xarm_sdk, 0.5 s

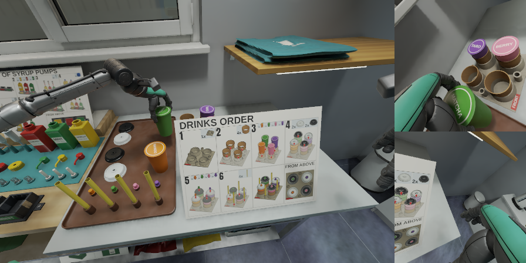R 426 -284 235, 0 0 -100, 89 -46 0, 96, tips 15 -12 123, 21 106 124, 4 106 125, -13 107 122, -28 104 102. L 575 300 175, 1 0 -100, -98 21 -1, 64, tips 15 -7 124, 24 -86 125, 7 -86 125, -9 -40 59, -21 -40 54. Base. Camera 152 24 483, 73 23 -64, 27 -96 -4
right.set_servo_cartesian([425.9, -284.1, 235.1, 179.9, 0.1, 62.9])
right.set_gripper_position(850)
right.move_thumb(15.0, -12.0, 123.1)
right.move_index(21.1, 105.6, 124.2)
right.move_middle(4.0, 106.3, 125.3)
right.move_ring(-12.5, 106.7, 121.6)
right.move_little(-28.1, 104.4, 102.2)
left.set_servo_cartesian([575.4, 300.5, 175.2, -179.6, 0.2, -102.2])
left.set_gripper_position(564)
left.move_thumb(15.5, -7.1, 124.5)
left.move_index(23.5, -85.9, 125.4)
left.move_middle(6.6, -85.6, 125.3)
left.move_ring(-9.4, -39.9, 59.5)
left.move_little(-21.1, -39.5, 54.0)
base.move(0.0, 0.0, 0.0)

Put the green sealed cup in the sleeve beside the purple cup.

right.set_servo_cartesian([426.0, -284.2, 234.9, 180.0, 0.1, 62.9])
left.set_servo_cartesian([676.6, 260.8, 208.0, -179.4, -0.3, -102.2])
left.set_gripper_position(434)
left.move_thumb(15.3, -22.5, 123.4)
left.move_index(22.7, -78.0, 125.3)
left.move_middle(6.6, -77.6, 124.3)
left.move_ring(-10.0, -40.9, 57.3)
left.move_little(-21.4, -41.3, 50.9)
base.move(0.2, -0.1, 0.0)
